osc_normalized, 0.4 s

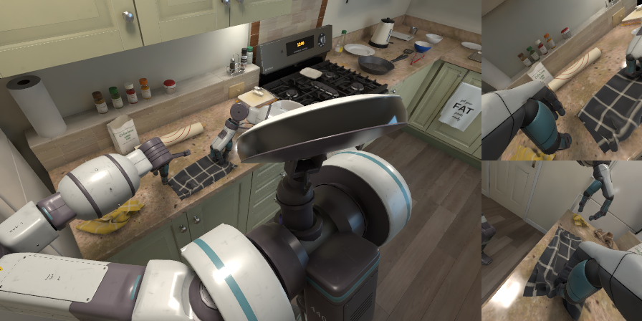R 658 -186 935, 1 0 -100, -3 100 0, 0, tips 21 46 153, 30 62 155, 6 60 152. L 630 115 1040, 1 0 -100, -100 9 -1, 42, tips 22 -27 153, 30 -89 155, 6 -89 155. Base. Camera -66 287 1796, 55 -45 -71, -60 -80 4

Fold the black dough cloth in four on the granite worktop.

[-0.002, 0.023, 0.075, 0.000, 0.000, 0.000, 1.00, 0.000, 0.000, 0.000, 0.000, 0.000, 0.000, 0.000, 0.000, 0.000, 0.000, 0.000, 0.000, 0.000, 0.000, 0.000, 0.30, 0.000, 0.000, 0.000, 0.000, 0.000, 0.000, 0.000, 0.000, 0.000, 0.000, 0.000, 0.000]
